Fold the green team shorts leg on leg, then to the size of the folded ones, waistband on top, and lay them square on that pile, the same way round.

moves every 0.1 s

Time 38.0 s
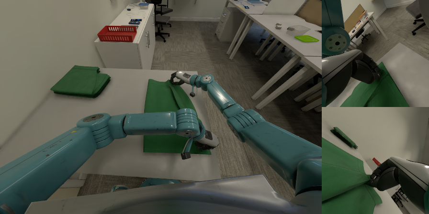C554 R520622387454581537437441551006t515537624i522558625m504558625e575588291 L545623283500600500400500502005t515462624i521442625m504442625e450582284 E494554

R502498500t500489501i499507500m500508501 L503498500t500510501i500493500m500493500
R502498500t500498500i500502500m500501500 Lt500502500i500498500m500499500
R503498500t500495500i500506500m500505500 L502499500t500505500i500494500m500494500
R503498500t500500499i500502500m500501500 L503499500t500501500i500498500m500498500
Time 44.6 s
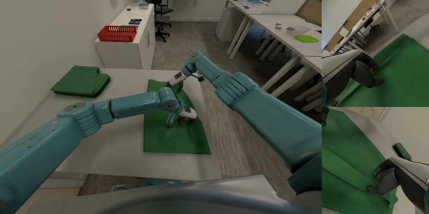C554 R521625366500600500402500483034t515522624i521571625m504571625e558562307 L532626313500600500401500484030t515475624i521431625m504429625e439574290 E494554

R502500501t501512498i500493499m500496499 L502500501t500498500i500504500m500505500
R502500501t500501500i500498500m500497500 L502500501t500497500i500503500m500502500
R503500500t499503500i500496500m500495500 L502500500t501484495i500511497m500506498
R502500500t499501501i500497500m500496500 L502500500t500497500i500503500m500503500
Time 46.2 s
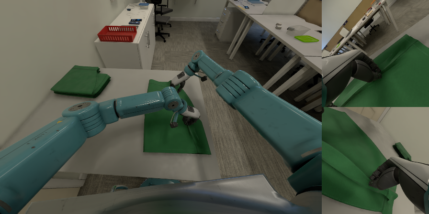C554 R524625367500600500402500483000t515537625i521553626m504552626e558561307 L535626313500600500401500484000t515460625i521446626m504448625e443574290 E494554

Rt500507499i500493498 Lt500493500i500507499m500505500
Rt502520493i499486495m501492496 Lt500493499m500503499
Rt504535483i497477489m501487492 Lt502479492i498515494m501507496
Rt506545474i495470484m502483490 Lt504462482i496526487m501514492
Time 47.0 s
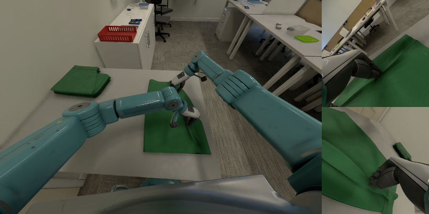C554 R524625367500600500402500483000t515537626i522550626m503551627e558561307 L535626313500600499401500484000t513457625i522452625m503452626e443574290 E494554

Lt508456475
hold
hold
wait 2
R501500500 L501500500
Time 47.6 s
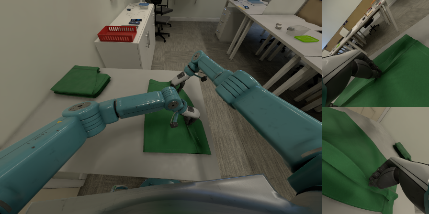C554 R524625367500600500402500483000t515537626i522550626m505551627e558561307 L535626313500600500401500484000t513457625i522452625m504452626e443574290 E494554

R502500500 L502500500
R503500500 L503500500
R504501500 L504500500
R505501500 L505500500
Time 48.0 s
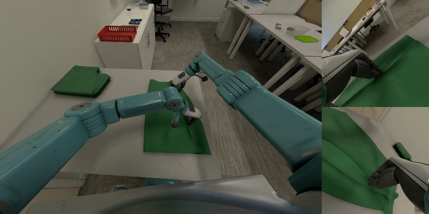C554 R526625367500600500402500483000t515537626i522550626m505551627e559561307 L537626313500600500401500484000t513457625i522452625m504452626e444574290 E494554

R505501500 L506500500
R506501500 L506500500
R506502500 L506500500
R506502501 L505500499
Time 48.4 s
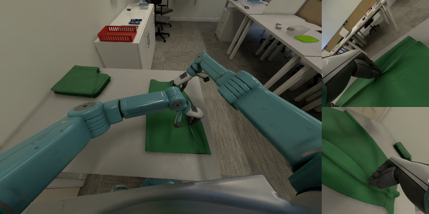C554 R528626367500600500402500483000t515537626i522550626m505551627e560561307 L539626313500600500401500484000t513457625i522452625m504452626e447574289 E494554

R505501501 L505500499
R505500500 L505501500
R506501500 L506501500
R506502500 L506500500
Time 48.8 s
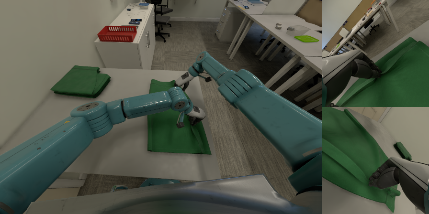C554 R530626367500600500402500483000t515537626i522550626m505551627e560560307 L541626313500600500401500484000t513457625i522452625m504452626e449574289 E494554

R504501500 L505500500
R503501500
R503500500 L502500500
hold
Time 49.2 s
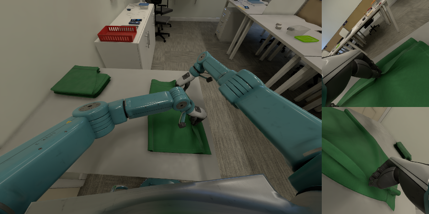C554 R532626367500600500402500483000t515537626i522550626m505551627e561560307 L543626313500600500401500484000t513457625i522452625m504452626e450574289 E494554

L501500500
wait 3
R501500500 L501500500
R502500500 L502500500
R503500500 L503499500
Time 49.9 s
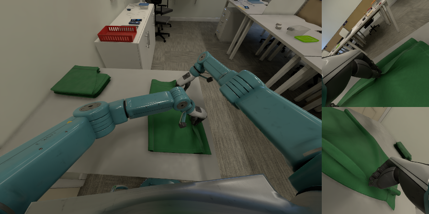C554 R532626367500600500402500483000t515537626i522550626m505551627e561561307 L543626313500600500401500484000t513457625i522452625m504452626e451573289 E494554

R504499500 L504499500
R505499500 L505499500
R506499500 L506499500
R506499500 L506499499
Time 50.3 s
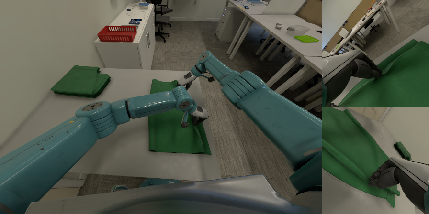C554 R534626367500600500402500483000t515537626i522550626m505551627e563561307 L545626313500600500401500484000t513457625i522452625m504452626e453573289 E494554

R506499500 L506499499
R506500500 L506500500
R506500500 L506500500
R506500500 L506500499
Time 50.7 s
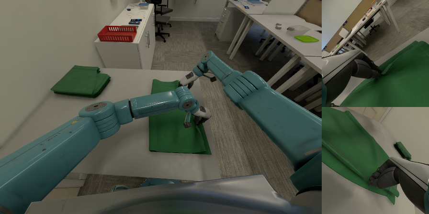C554 R537625367500600500402500483000t515537626i522550626m505551627e565561307 L548625313500600499401500484000t513457625i522452625m504452626e456573289 E494554

R506500500 L506500500e505496501
R506501500 L505501500
R506501501 L505501500
R505501501 L505501500
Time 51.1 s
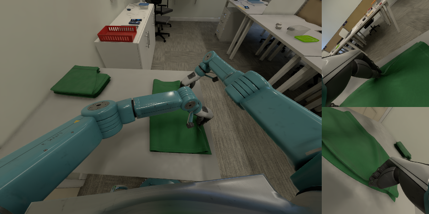C554 R539626367500600500402500483000t515537626i522550626m505552627e565561307 L550626313500600499401500484000t513457625i522452625m504452626e458572289 E494554

R504500500 L505501500
R504501500 L504501500
Rm501481489
R501500500 L501500500
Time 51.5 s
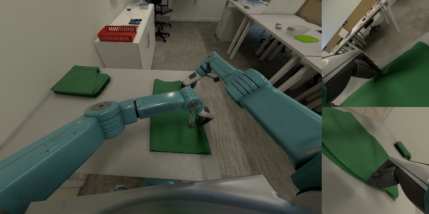C554 R541626367500600500402500483000t515537626i522550626m504551627e565560307 L552626313500600499401500484000t513457625i522452625m504452626e460572288 E494554

hold
hold
hold
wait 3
R501500500 L501500500t508457476
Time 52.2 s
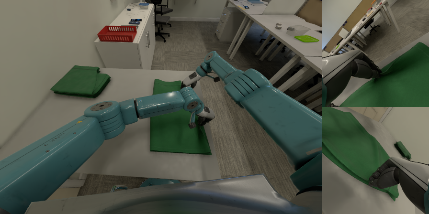C554 R541626367500600500402500483000t515537626i522550626m503551627e565560307 L552626313500600500401500484000t513457625i522452625m504452626e460571288 E494554

R502500500t505540480i497476488m502485491 L502500500t507463481i496523487m502513492
R503500500t502520492i498492496m501496496 L503500500t504483493i499506497m501502497
R503499500t500508498i499499499m501499498 L503499500t503496499i499501500m501500499
R503499500t501499498i500507499m501506498 L504498499t502505499i499494500m501494499
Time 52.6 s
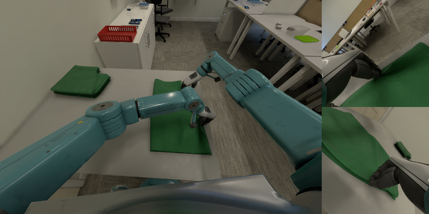C554 R542626367500600500402500483000t514538625i520552626m504553627e566560307 L553626313500600500401500484000t513457625i522450625m504449626e461571288 E494554

R502498500t501503498i501502499m501501498 L504498499t503503499i499496500m500497499
R502496500t501497499i501507499m501506499 L503497500t503508499i498492499m501493499
R502494500t500497500i500504500m500503500 L503494500t503504499i499496499m501496499
R503493499t500491500i500508500m500508500 L503492500t502509499i499492499m500494500
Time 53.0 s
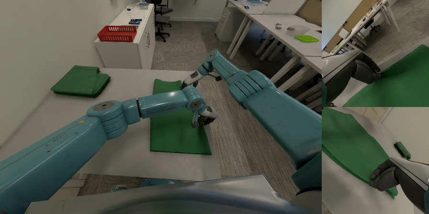C554 R543624367500600500402500483007t515537624i521558625m505558625e568561307 L554624313500600500401500484006t516464624i520443625m505443625e462570288 E494554

R503492499t500496500i500503500m500503500 L503491499t500504500i501496500
R502490500t500492500i500507500m500507500 L503490499t499507501i501493501m499493501
R502489500t500490500i500509500m500509500 L503490500t499510501i501490501m500489500
R501493500 L501493500
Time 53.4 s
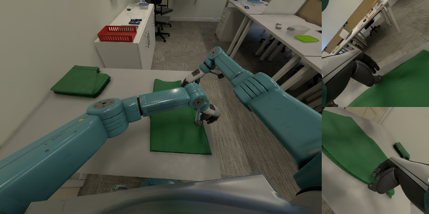C554 R544620367500600500402500482023t515528624i521566625m504566625e573562306 L555620312500600500401500484022t515472624i521434625m504435625e463569288 E494554

Rt500495500
Lt500502500
hold
R500499500t500499500i500501500m500501500 Lt500501500i500499500m500499500
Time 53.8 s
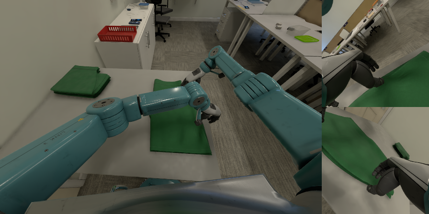C554 R544619367500600500402500483033t515523624i521571625m504571625e573562306 L555619312500600500401500484033t515477624i521429625m504429625e463568289 E494554

R501498499500502500500 L496499501500498500500
R501497498500505500500t500498500i500502500m500502500e517506494 L492497501500496500500t500502500i500498500m500498500
R502495496500508500500e525509490 L486495502500494500500t500502500
R503493494500511500500t500496500i500503500m500503500e529512487 L482493501500492500500t500503500i500498500m500498500
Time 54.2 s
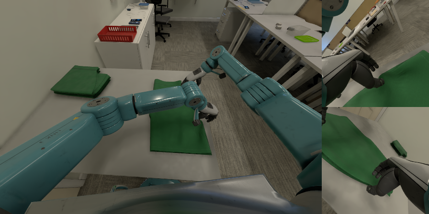C554 R544618366500600500400500491037t515521624i521573625m504573625e579564303 L551618313500600500403500477037t515479624i521427625m504427625e459569290 E494554

R503492493500513500500m500503500e530513485 L478491502500490500500t500503500i500497500m500497500
R503491492500515500500t500497500i500503500m500503500e529511484 L475490503500489500500m500498500e473493508
R503490491500516501500t500497500i500503500m500503500e528509483 L475490503500489500500t500504500i500496500m500496500e474492507
R502491490500516501500t500497500i500503500m500503500 L475491503500489500500t500502500i500498500m500498500e476495504
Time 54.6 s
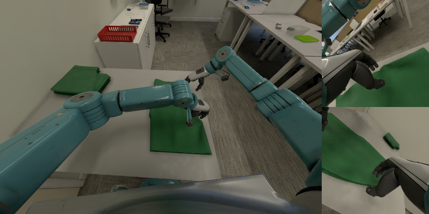C554 R546614362500600500401500514044t515517624i521576625m504577625e592569297 L541614314501600500407501462044t515482624i522423625m504423625e448567293 E494554

R502493490500516500500t500496500i500504500m500504500 L476493503500488501500t500505500i500496500m500496500
R502493490500516500500m500502500 L476493504500488501500t500502500i500498500m500498500
R502494490499516501500t501496500i500504500m500504500 L478494504500489500500t500505500i500495500m500495500
R502495490499516501500m500502500 L479495504500489500500t500502500i500498500m500498500
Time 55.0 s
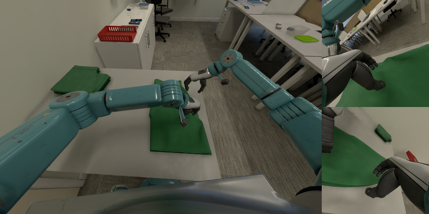C554 R547611358500600500407500537053t515513624i521581625m504581625e601571290 L531611316500600500415501447052t515486624i522419626m504419625e439567293 E494554

R501497489500516500500t500495500i500504500m500504500 L479497504499488500500t500505500i500495500m500495500
R500498489500515500500t500498500i500502500m500502500 L480499504499488500500t501502500i500498500m500498500
R500499489500515500500t500496500i500504500m500504500 L481500505500488500500t501505500i500496500m500496500
R500500489500516500500t500498500i500502500m500502500 L481500505500488501500t500503500i500498500m500498500
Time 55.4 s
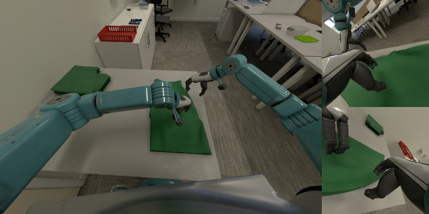C554 R547610353500600500418500557060t515509624i521585625m504584625e607572284 L522610317501600500426500432060t515490625i522416626m504416625e432568292 E494554

R500500488500516501500t500496500i500504500m500504500 L482500505500488501500t500505500i499496500m500496500
R500500488500516501500t500498500i500501500m500502500 L482500505500488500500t500502500i499498500m500498500
R500500487500516500500t500496500i500504500m500504500 L482500505500488500500t500504500i500496500m500496500
R499501487500516500500t500498500i500501500m500501500 L483501505500488500500e491500499
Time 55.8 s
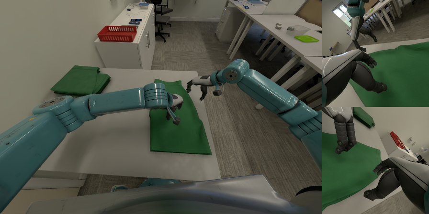C554 R547610348500600501434500575067t515506624i521588625m504588625e612573279 L515610320501600500440500420067t515494625i521412626m504412625e427569291 E494554

R500501487499516500500t500496500i500504500m500504500 L483501505500488501500t500504500i500496500m500496500
R500501487499516500500t500498500i500501500m500502500 L484501506500488501500
R499501486500516500500t500496500i500504500m500504500 L484501506500488500500t500503500i500497500m500497500
R498502485500516500500t500499500i500502500m500501500 L485502506500488500500t500503500i500497500m500497500
